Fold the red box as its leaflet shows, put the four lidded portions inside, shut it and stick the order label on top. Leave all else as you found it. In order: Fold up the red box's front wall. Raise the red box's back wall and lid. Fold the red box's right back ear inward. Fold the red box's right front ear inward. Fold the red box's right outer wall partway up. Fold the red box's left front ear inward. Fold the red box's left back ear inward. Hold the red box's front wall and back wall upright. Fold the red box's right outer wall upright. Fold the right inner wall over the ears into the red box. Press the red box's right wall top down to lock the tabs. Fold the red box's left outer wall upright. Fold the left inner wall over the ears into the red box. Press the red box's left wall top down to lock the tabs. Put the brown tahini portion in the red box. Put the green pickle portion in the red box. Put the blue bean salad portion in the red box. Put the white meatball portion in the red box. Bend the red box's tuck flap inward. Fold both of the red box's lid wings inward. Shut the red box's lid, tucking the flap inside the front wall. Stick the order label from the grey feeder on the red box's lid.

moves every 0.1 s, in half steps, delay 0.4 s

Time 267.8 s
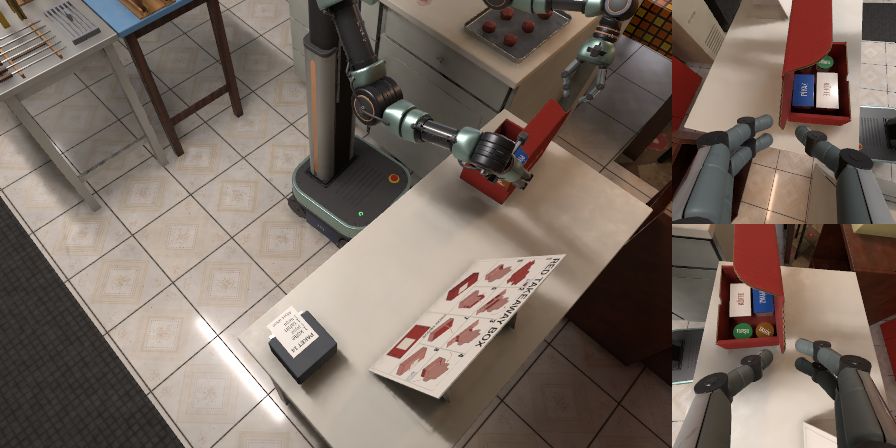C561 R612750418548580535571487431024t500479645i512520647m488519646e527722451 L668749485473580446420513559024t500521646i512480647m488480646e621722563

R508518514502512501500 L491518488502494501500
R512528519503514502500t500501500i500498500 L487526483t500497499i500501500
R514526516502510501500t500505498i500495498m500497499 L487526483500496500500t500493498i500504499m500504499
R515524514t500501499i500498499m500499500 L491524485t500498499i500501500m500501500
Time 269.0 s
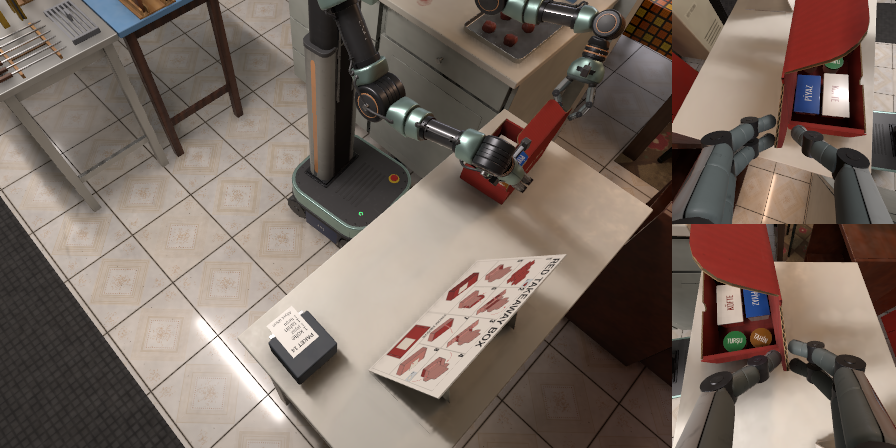C561 R618760422550580533566489426005t500490642i512511644m488512644e530725457 L664760477475580446418512556015t500516645i512484647m488484646e617724559

Lt500495500i500505500
Rt500504500i500495500m500495500 Lt500495500m500505500
Rt500505500i500495500m500495500 Lt500495500i500505500m500505500
Ri500495500m500495500 Lt500495500i500505500m500505500
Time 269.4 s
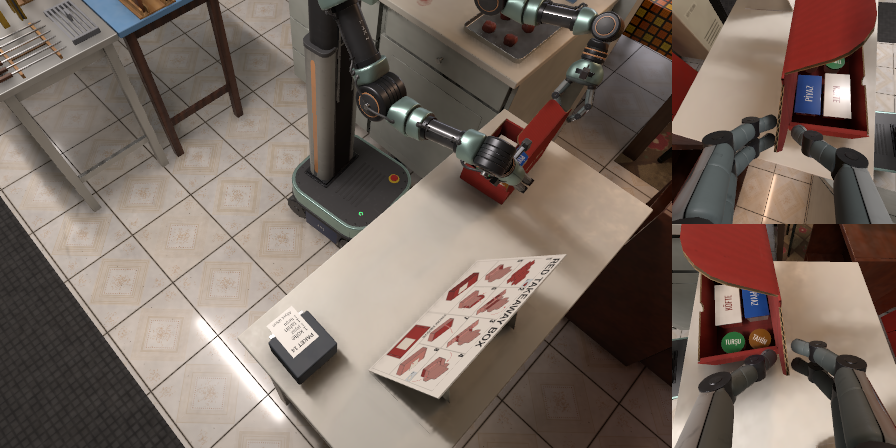C561 R618761423550580532566489426015t500483645i512516646m488516646e530724457 L664761477475580446418512556015t500517646i512484647m488484647e616724558

Rt500505500i500495500m500495500 Lt500495500i500505500m500506500
Rt500505500i500495500m500495500 Lt500499500i500501500m500501500
Rt500504498i500497498m500497498 Lt500495498i500504498m500504498
Rt500508495i500494496m500493496 Lt500491495i500508496m500508496
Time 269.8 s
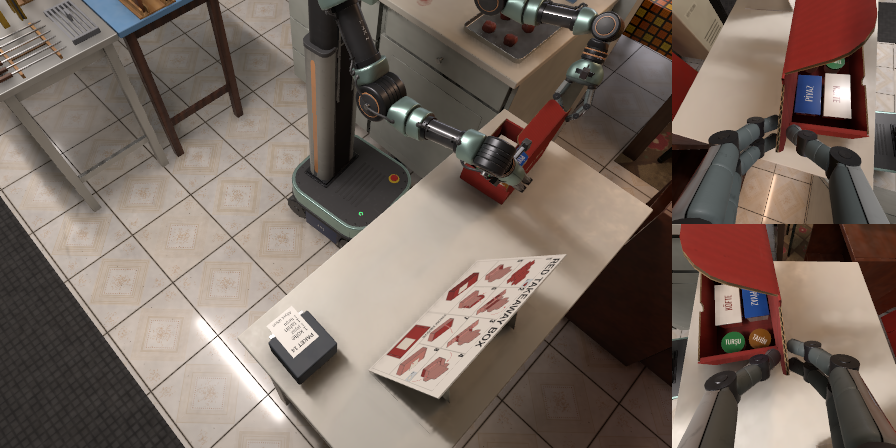C561 R618761423550580532566489426004t500489645i512510647m488510647e530724457 L664761477475580446418512556003t500510645i512490647m488490647e616724558

Rt500512493i500491495m500490494 Lt500488493i500510495m500510495
Ri500492496
Rm500491496 Lt500488494i500510496m500510496
hold
hold
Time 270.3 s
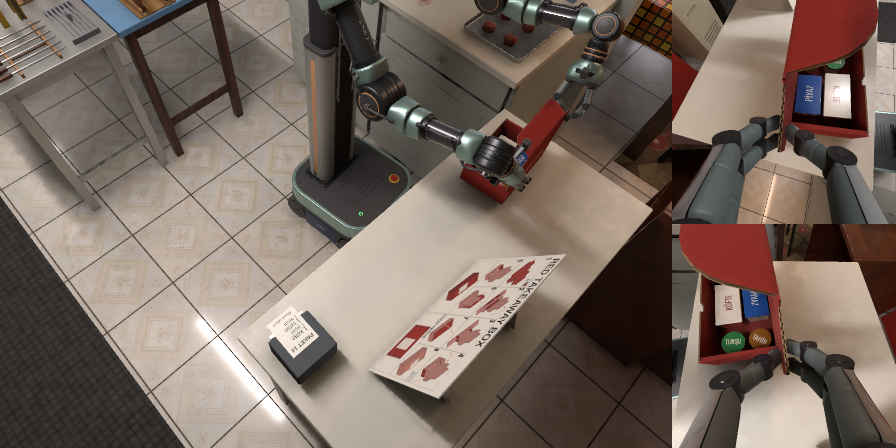C561 R618761423550580532566489426000t500491645i512507646m488508647e530725457 L664761477475580446418512556000t500508646i512492647m488492647e616724558

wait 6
L496496502
hold
hold
L498496503
hold
R496496502500504500500 L496496502499498502500
R492498509503516499500 L491496506500484504500
R489498514507530500500 L485498509499470506500
R486498519510536499500 L479498511497464508500
R487498520510538499500 L478498510496462510500
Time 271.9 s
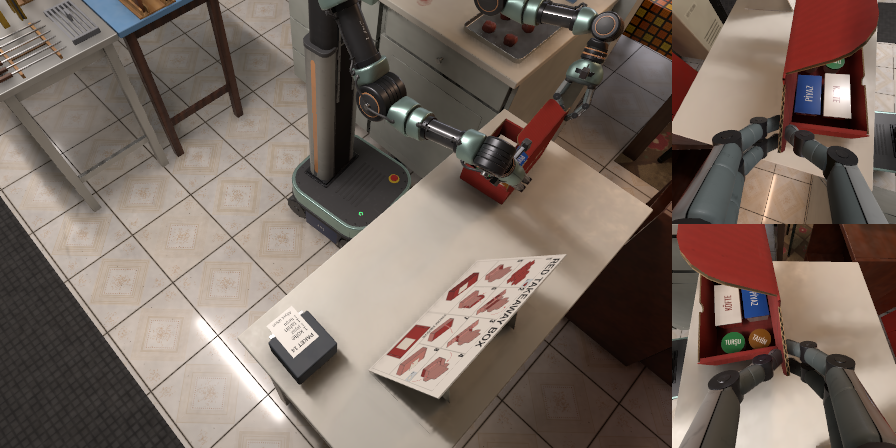C561 R618761423550580532566489425000t500491645i512506646m488507646e530725457 L664761477475580446418512556000t500507645i512492646m488492647e616724558

R490500520511538497500 L479498508498460511500
R492500521511538497500i500493497m500489495 L478498505497460512500
R493500522514538497500 L477500502494460513500m500512495
R498500522515536495500 L477500500494462513500
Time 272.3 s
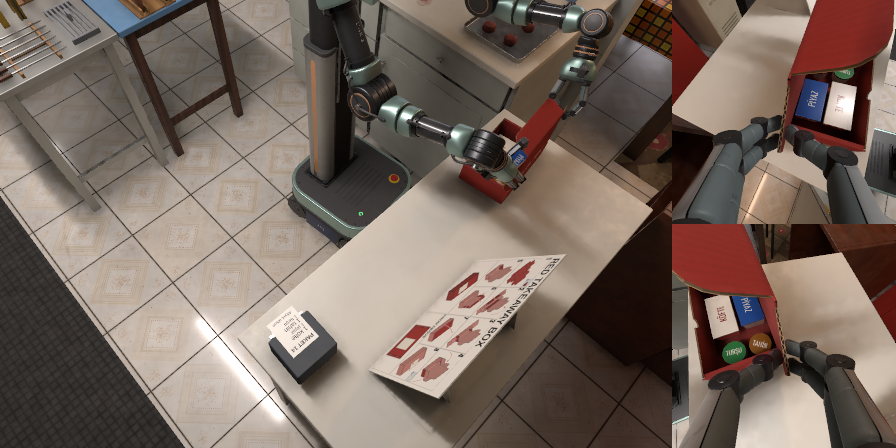C561 R616761425556579525549493413000t500492644i512506646m488508646e525729461 L661761479483579441408509538000t500507645i512493646m488492647e611728562

R500500523516536493500 L475500499493464515500
R500502523516536493500 L477500495490464515500
R502502523519536493500 L479502496489464517500
R502502523519536493500 L480502495489464517500
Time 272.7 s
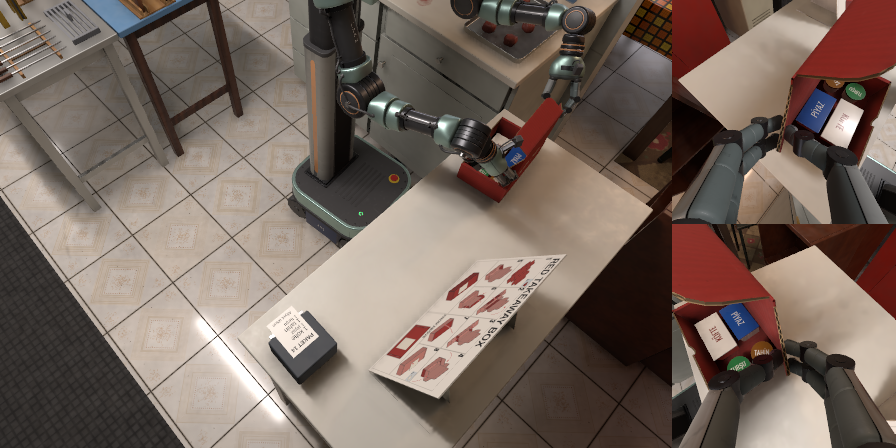C561 R615761428563576515524499403000t500492644i512506646m488508646e519734468 L658761480495576436400502510000t500507645i512493646m488491647e603734567

R503502521520534494500 L478502493491464518500
R506504520522532495500 L479502492492466521500
R507504519524532496500 L480504490491466522500
R507504519525532494500m500491497 L483504489490468524500
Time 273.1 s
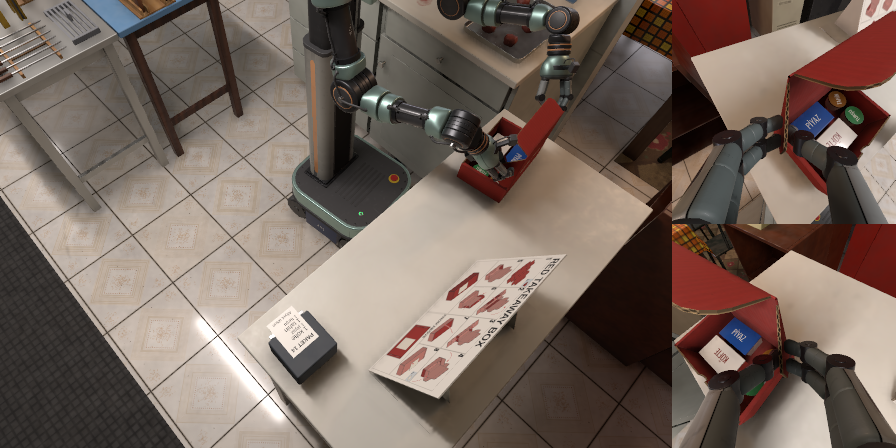C561 R614761431569572506498510401000t500492644i512507646m488507645e515737476 L655761480504573431402491484000t500507645i512492647m488492646e594737569

R507504519525532494500 L483504489489470526500
R507506519520530494500 L482506491487474525500m500509497
R498514522511522486500 L478514498482480514500
R487524525498512477500 L472522506477490500500
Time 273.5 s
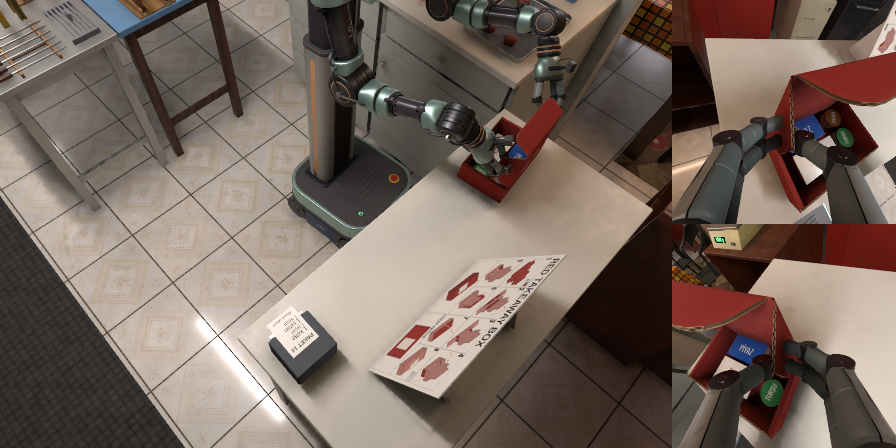C561 R615761434572570500476525406000t500491645i512507646m488507645e514739483 L651761479512570429411476462000t500508645i512492647m488492646e586739569

R479532530486506473500 L467530512473496486500
R478538528479502470500 L465536514472500478500
R479542527477498469500 L468542513471502475500
R482548522479498470500 L474546512472502473500
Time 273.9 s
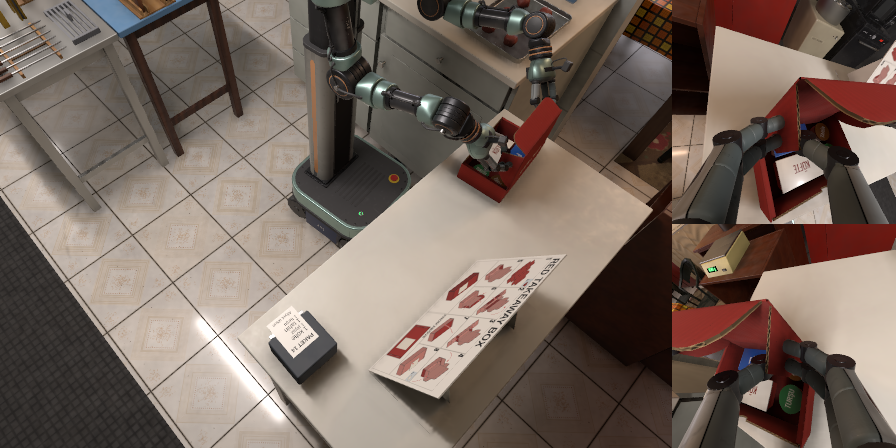C561 R615762438576564493462537415000t500490645i512506645m488508645e512740490 L649762478516563424422462451001t500510646i512493646m488491646e579740570

R486548519480498471500 L478546510475500475500
R488546516483498475500 L481544504479498477500
R492538509487498483500 L487538502484500483500i500509497m500513495
R500524504 L494524499
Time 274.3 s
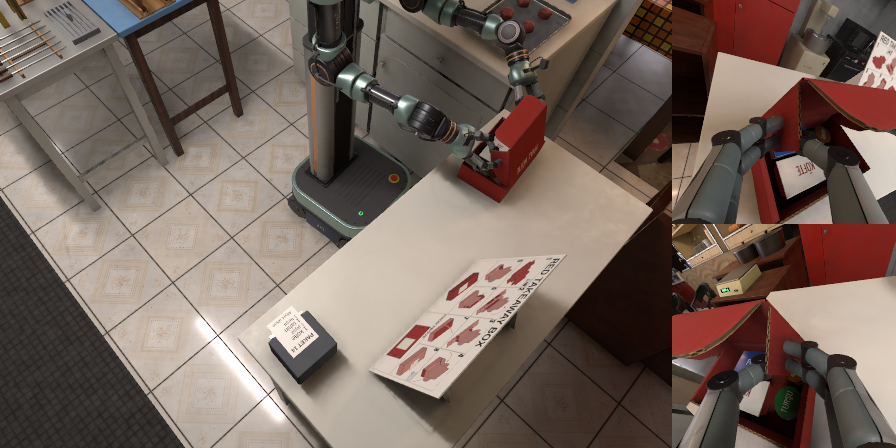C561 R610767442588544482467530410001t500490645i512507645m488508646e500741502 L643766482528543414416468456001t500510646i512492646m488490647e566741580

R503512502498498499500
hold
Rt500514493i500493498 L498506496501502503500
hold
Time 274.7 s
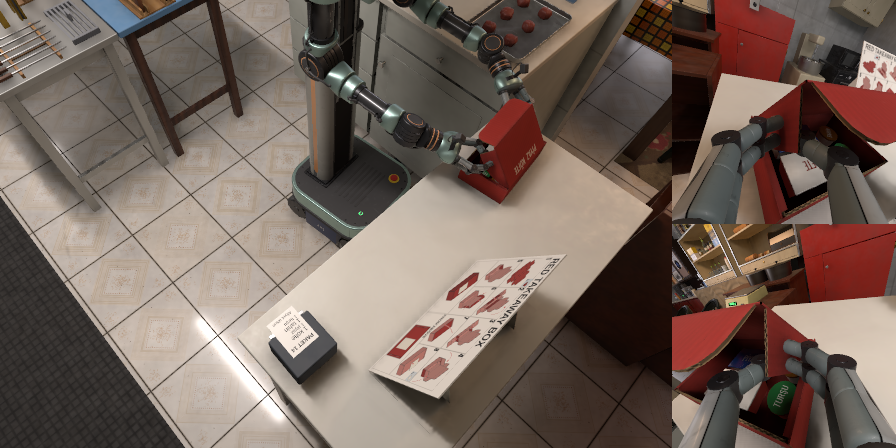C561 R607773444594527478471523407001t500490645i512507645m488508646e493741507 L640773484536526410412476458001t500509646i512492646m488490647e560740586

hold
Rt500507497i500496499m500495498
Rt500499500i500499500m500499500
Rt500498500i500502500m500501500
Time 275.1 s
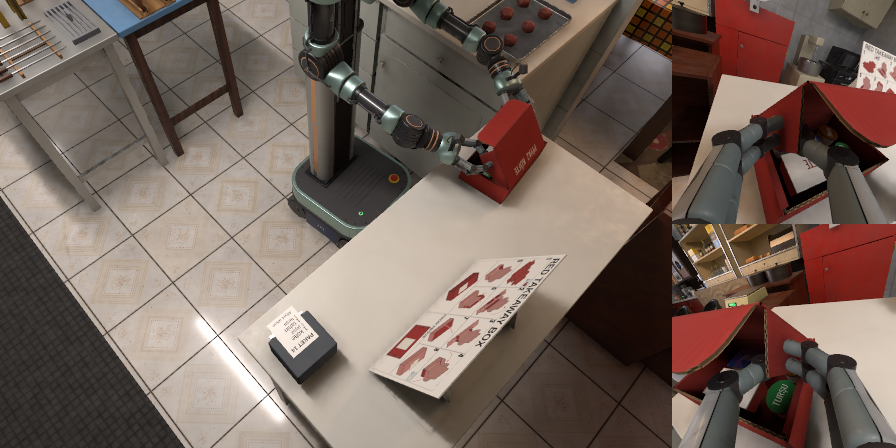C561 R607773444594527477471523407000t500490645i512507645m488509646e493741507 L640773484536526411413476458001t500509646i512492646m488490647e560740586

Rt500497500i500503500m500503500
Ri500504500m500503500
hold
Rm500502500
hold
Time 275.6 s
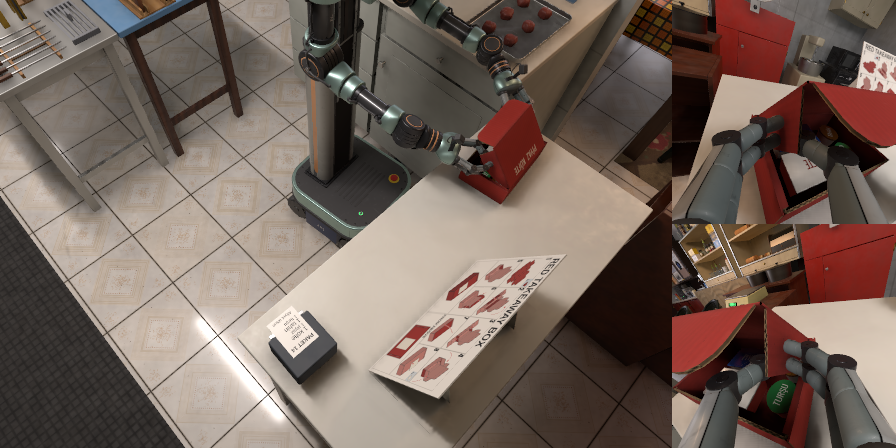C561 R607774444594527477471523407003t500488645i512508645m488509646e493741507 L640773484536526411413476458001t500509646i512492646m488490647e559740586

Lt500486493i500507497m500514494
hold
R491498499t500492500i500509501m500508500
R475494499i500511501m500510500
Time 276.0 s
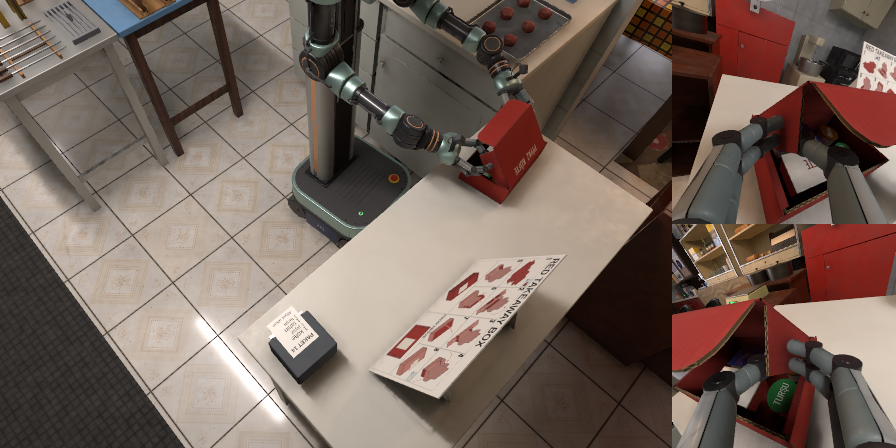C561 R608774445594527478472523407008t500487645i512511645m488513646e493741507 L640773484536526411413476458001t500509646i512493646m488490647e559740586

R462490497t500493500m500509500
R454488498i500503500m500503500
R454486495500496500500t500492500i500507500m500506500
R455484493498490503500t500484500i500514500m500513500
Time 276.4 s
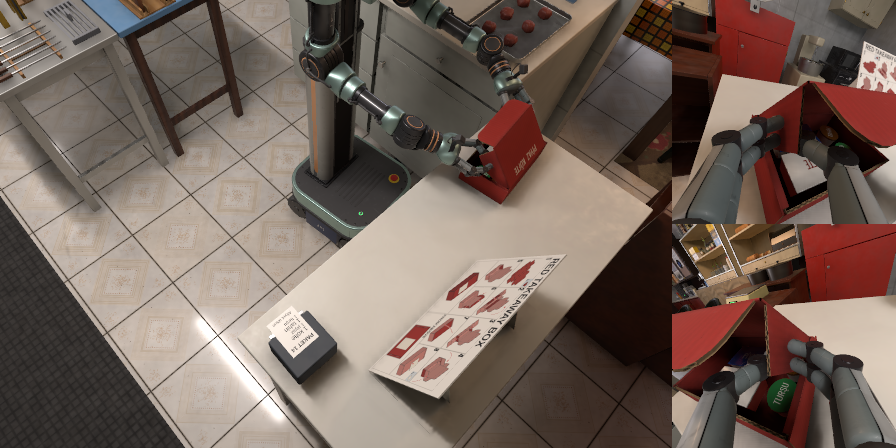C561 R607774445594527478472523407012t500485645i512513646m488515646e493741507 L640773484536526411413476458001t500509645i512493646m488490647e559740586

R463476491494482506500t500482499i500515500m500514500 Li500504499m500514494
R478472491492474509500t500487498i500511500
R492474490493468512500t500495500
R501474491492464514500t500502500
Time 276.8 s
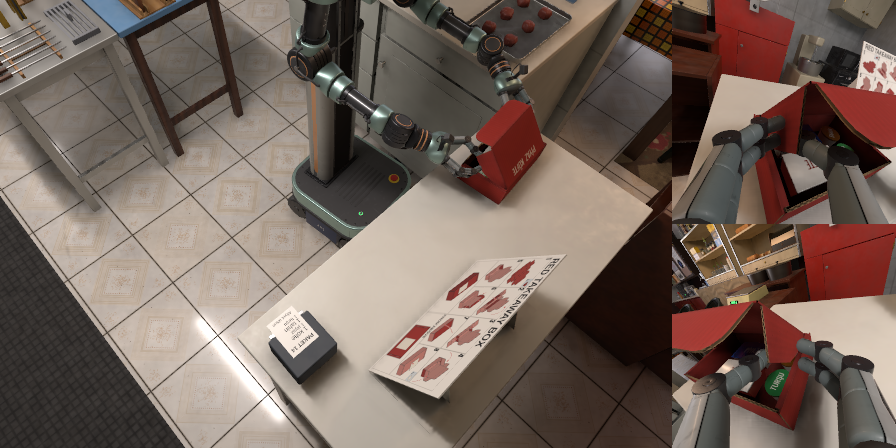C561 R599772444594528479473523407031t500474646i512523646m488524646e484740505 L640773484536526410412476458000t500509645i512494645m488490647e559740586

R503474492492464514500
R503474492492464514500m500501500
R503474492492464514500
R504476493490466513500
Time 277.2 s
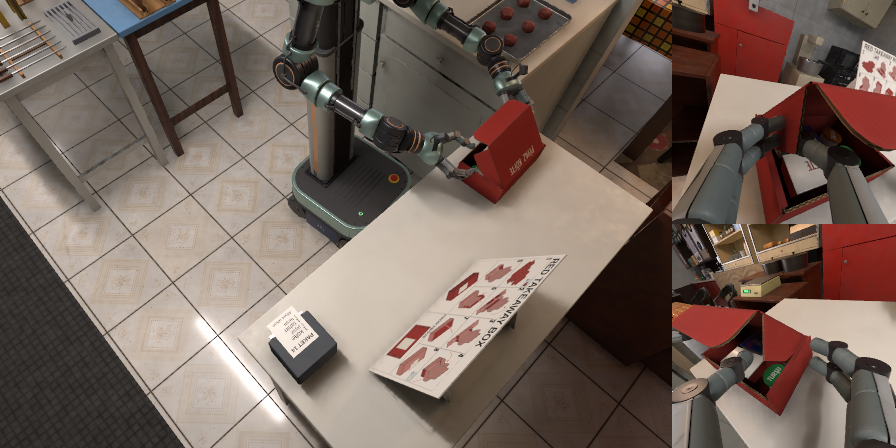C561 R594768442594533494488518402063t500457645i512537646m488537646e476738494 L640773484535526410412476458000t500509645i512494646m488490647e560740586

R504474493490466513500
R506474494492464514500
R507476497492464514500t500501500i500499500m500499500
R512476500492464514500t500506500i500496500m500496500
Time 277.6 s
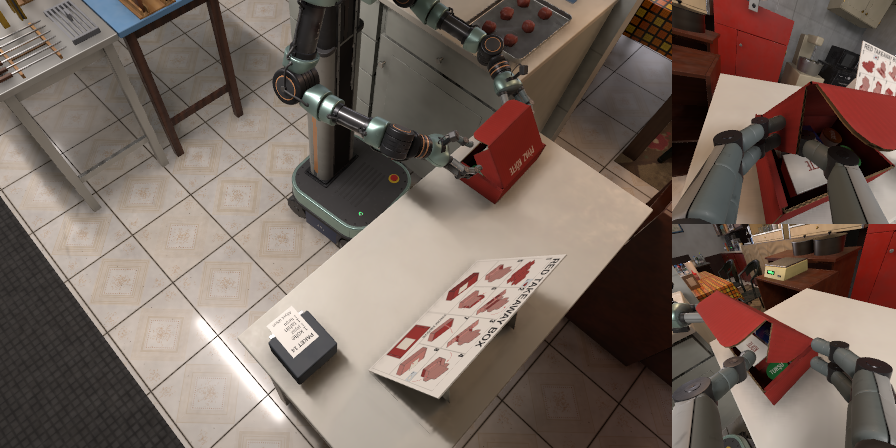C561 R594763441589542515512511401060t500460645i512538646m488538646e478737479 L640773484535526410412476458000t500509645i512494646m488490647e560740586

R518478504492466514500t500501500i500499500m500499500
R528482512492464514500t500506500i500495500m500495500
R540488523490464513500t500501500i500499500m500499500
R549492531490466513500
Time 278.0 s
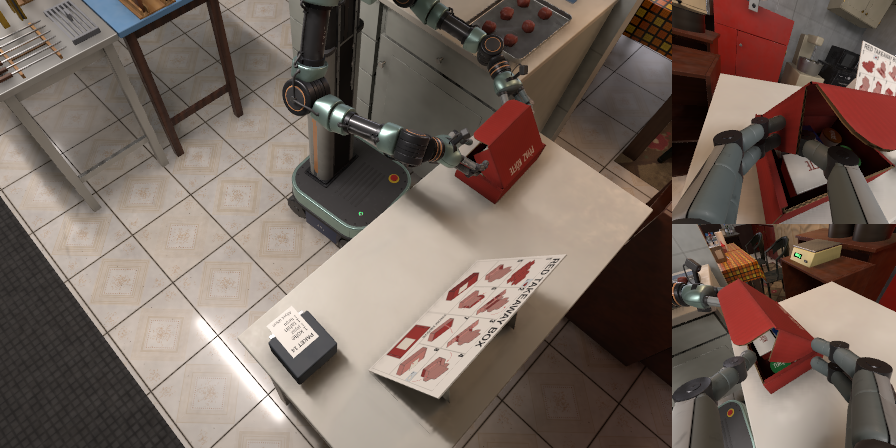C561 R595758440579552534535507407060t500460645i512538646m488538646e486736469 L640773484535526410412476458000t500509645i512494646m488490647e560740586

R557492538492466514500t500499500i500501500 Lt500485493i500503500
R558494539490466515500t500499500
R545494530493472512500
R523496516
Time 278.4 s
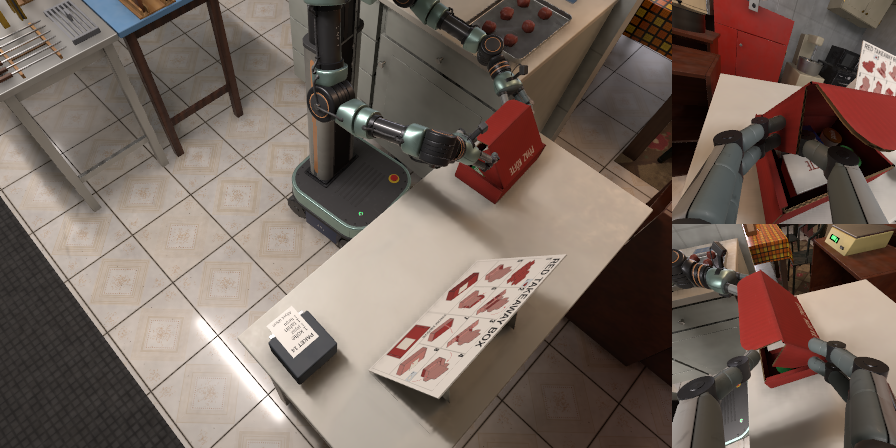C561 R600755442563561548557506418052t500465645i512534647m488534646e503735464 L640773484535526410412476458000t500509645i512494646m488490647e560740586

hold
R497498501498500499500
hold
hold
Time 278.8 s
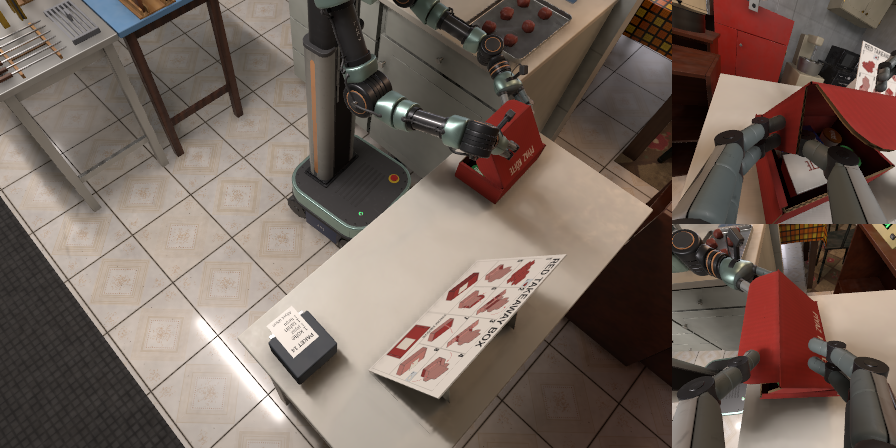C561 R611754450545569557574507433053t500464645i512535647m488534646e525731467 L640773484535526410412476458000t500509646i512494646m488490647e559740586

R501504510507506504500
R498510518514510508500t500503500i500497500m500497500
R497514520510510506500
R495512516502506501500
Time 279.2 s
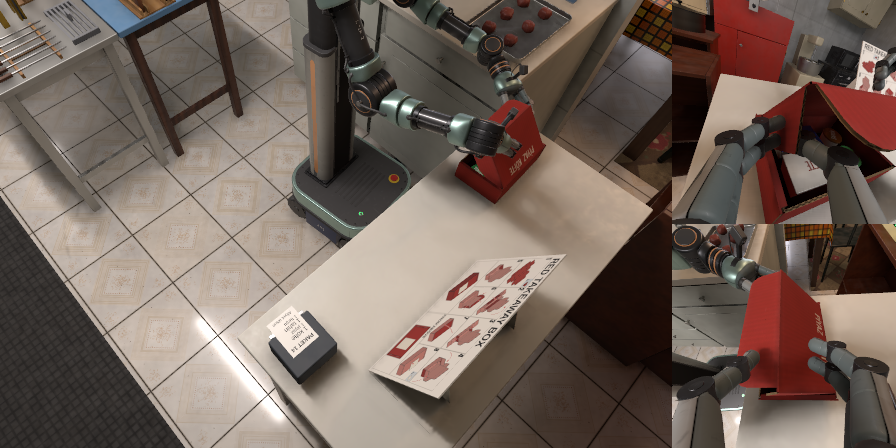C561 R611754450544569557575507434053t500464645i512535647m488534646e526731467 L640773484535526410412476458000t500509645i512494646m488490647e560740586

R494510510495502497500t500504500i500497500m500497500
R496508507492500495500t500501500i500499500m500499500
R497506505493500496500
Rt500499500
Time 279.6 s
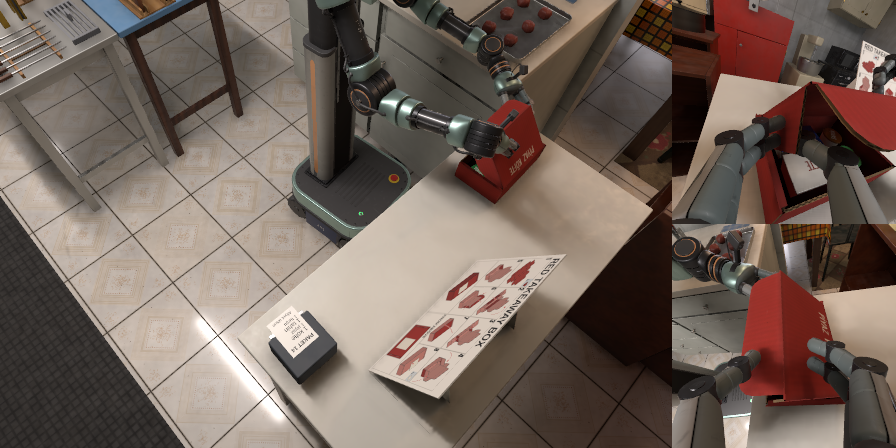C561 R611756453544568559571514431050t500466645i512533647m488533647e526732468 L640773484535526410412476458000t500509646i512494646m488490647e560740586

R499500502
hold
Lt500489494i500502499m500511495
Lt500496499i500501500m500504499
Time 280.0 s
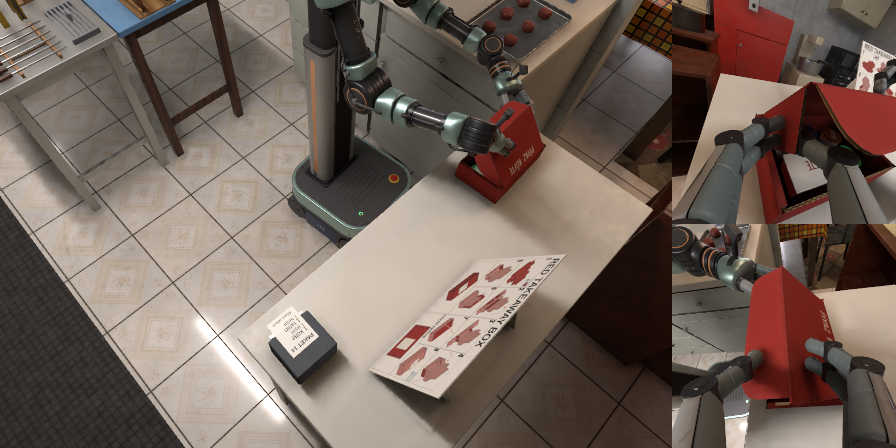C561 R610758454546569556571509430046t500468645i512531647m488531647e524734471 L640773484535526410412476458000t500509646i512494646m488490647e560740586

Lt500501500i500499500m500499500
Lt500502500i500498500m500498500
Rt500499501 Lt500503500i500496500m500497500
Lt500504500i500495500m500496500
Li500494500m500496499
Lm500498499
Lt500501499m500500499
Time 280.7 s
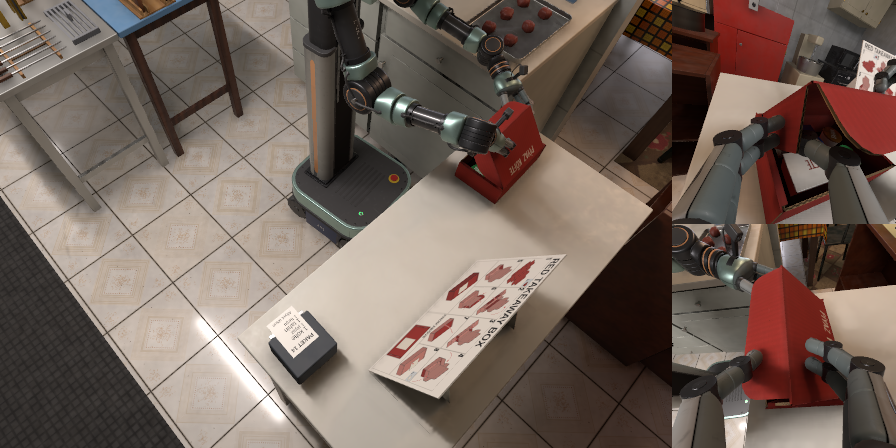C561 R610758454546569556571509430047t500467645i512531647m488531647e523734471 L640774484535527410412476459004t500511646i512493646m488488647e560740586

Lm500501500
Rt500500499
hold
Rt500501499 L497498505t500505500i500495500m500496500
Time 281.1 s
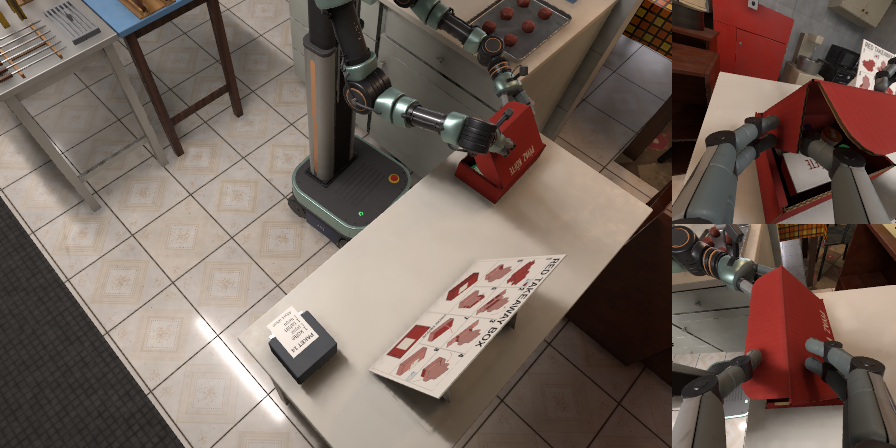C561 R610758454546569556571509430047t500467646i512531647m488531647e523734471 L640774484535527410412475459012t500515646i512487646m488485646e560740586

L492492524m500495500
Rt500501500 L486486541
L484484552
L485478554
L492458559
L497438562
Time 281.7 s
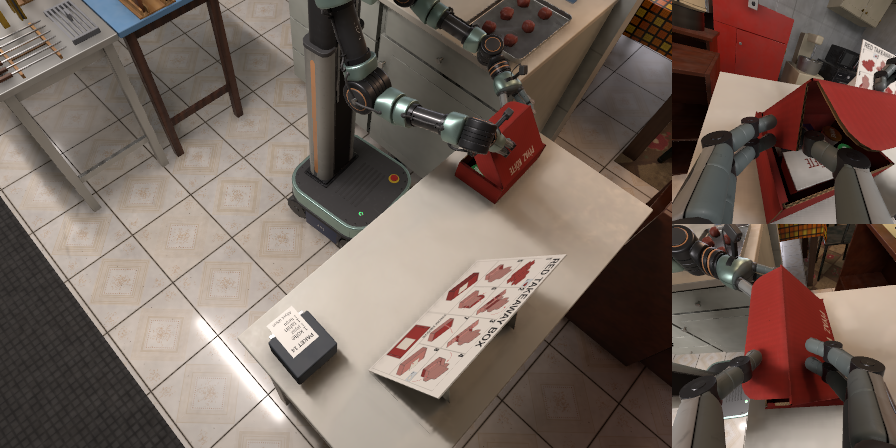C561 R610758454546569556571509430047t500467645i512531647m488531647e523734471 L640773485535527410412476459018t500519645i512483646m488483646e559740588

L503420563
L505418560
L505446538
L500478514
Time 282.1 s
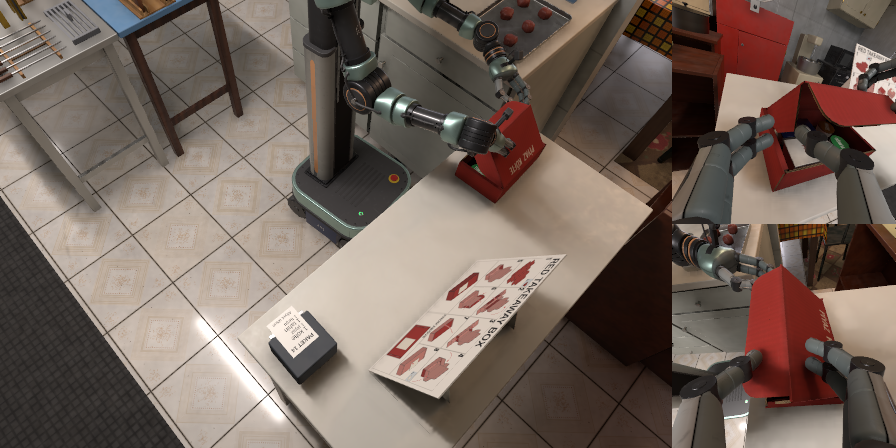C561 R610758454546569556571509430047t500467645i512531647m488531647e523734471 L637768496535527410412476459022t500521645i512481646m488481646e556739599

Rt500501501
hold
hold
Rt500501500
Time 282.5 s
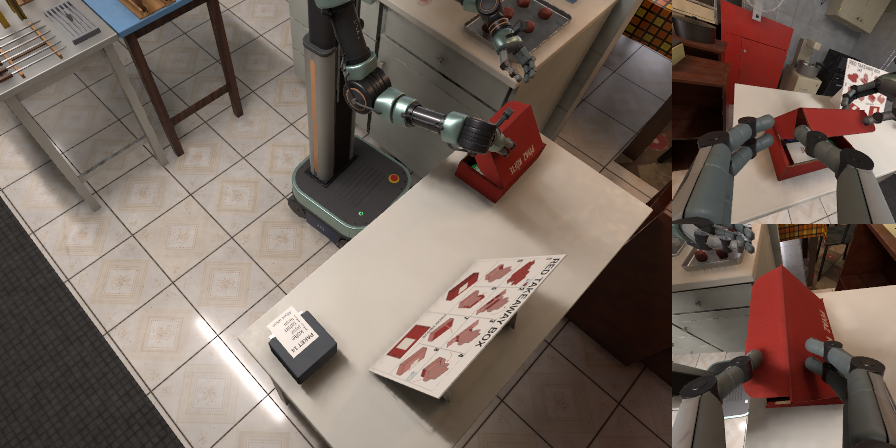C561 R610758454546569556571509430047t500467645i512531647m488531647e523734471 L638754508535527410412476459022t500520645i512481646m488481646e559735614

L500500500
hold
Rt500500499
hold
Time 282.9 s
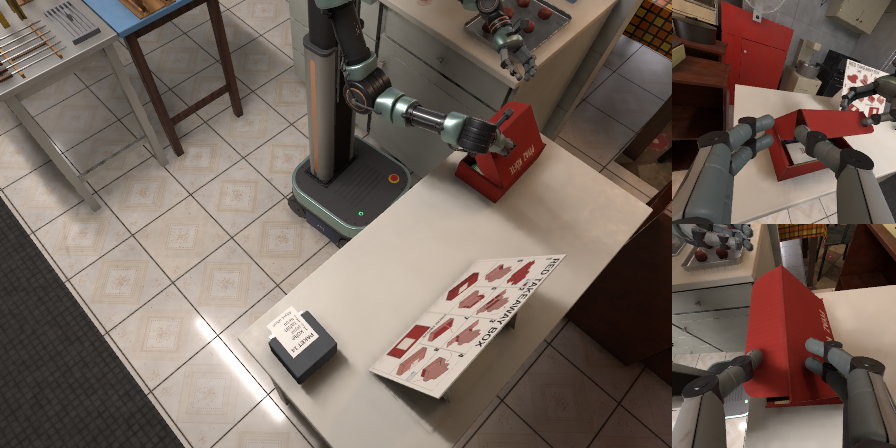C561 R610758454546569556571509430047t500467646i512531647m488531647e523734471 L638753508535527410412475459022t500520645i512481646m488481646e559735615

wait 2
R495506504487500490500t500502500i500498500m500499500
R492514509474500481500t500506499i500495499m500496499
R488518511469500478500
R488518511467500477500t500505499i500496499m500495499
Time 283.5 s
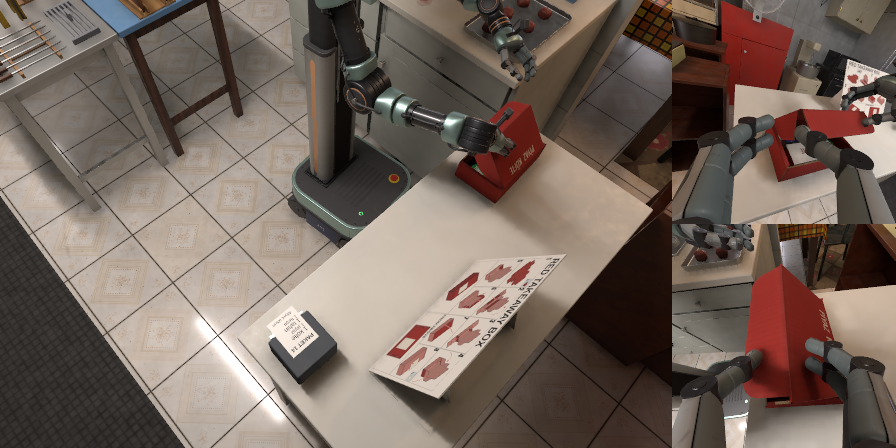C561 R610758454546569556571509430047t500467645i512531647m488531647e523734471 L638754507535527410412475459022t500520645i512481646m488481646e559735614

R489520510467500477500t500504500
R490520508469500478500t500504500i500498500m500495500
R491520506470500477500i500498500m500495500
R491520506471502475500t500503499i500498500m500495499
